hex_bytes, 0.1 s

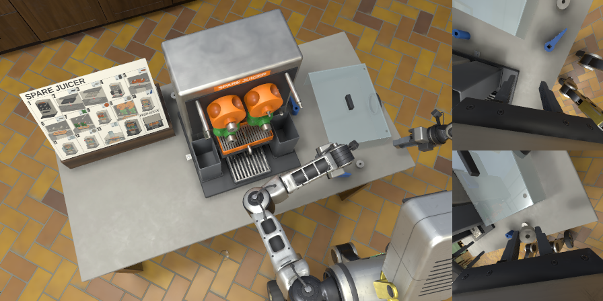R 631 1277 467, -50 86 8, 87 50 -2, 31. L 339 1276 389, -3 98 17, 36 17 -92, 50. Base. Camera 1430, 0 95 33, 100 0 0

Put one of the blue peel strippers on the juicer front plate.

7E476F7CE8E37E6988CF38EF8368937788029808B9800800800
